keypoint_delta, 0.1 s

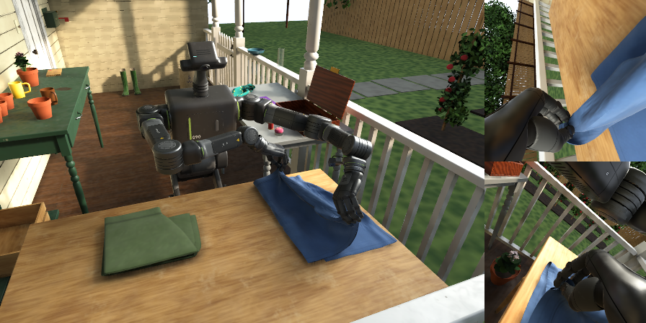R 148 669 1128, 19 98 6, 94 -20 28, 0, tips 15 54 119, 28 55 125, 2 59 126, -13 51 122, -28 52 109. L 336 626 746, 33 83 -45, 80 0 59, 0, tips 18 -45 123, 22 -58 126, 3 -54 125, -12 -49 122, -27 -51 109. Base. Camera 756, 0 50 87, 100 0 0

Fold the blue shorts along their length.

R510509504t505523485i492482491m503487494r500500500l500500500 L518516506503498500503498500t499487494i498515494m501505497r500500500l500500500 B500500500
